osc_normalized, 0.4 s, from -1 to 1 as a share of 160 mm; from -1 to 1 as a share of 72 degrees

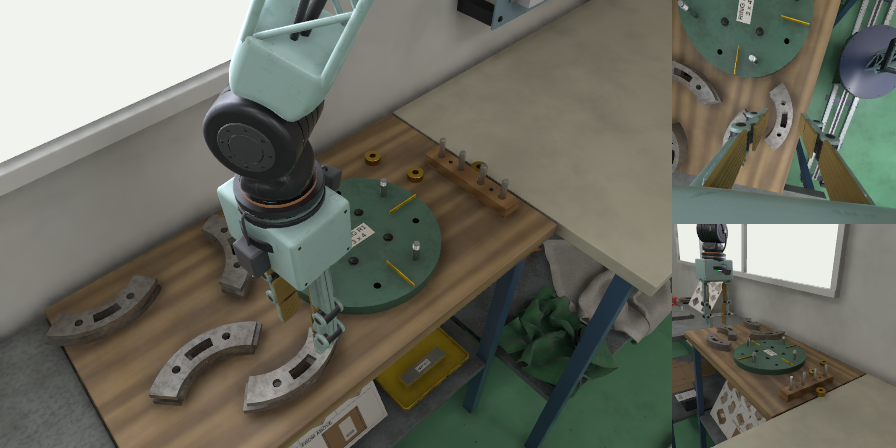R 344 -578 945, -2 0 -100, -8 100 0, 59. Base. Camera 554 -224 1585, -41 -53 -74, -76 65 -5

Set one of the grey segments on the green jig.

[0.134, 0.035, -0.260, 0.006, -0.003, 0.006, 0.33, 0.000, 0.000, 0.000]
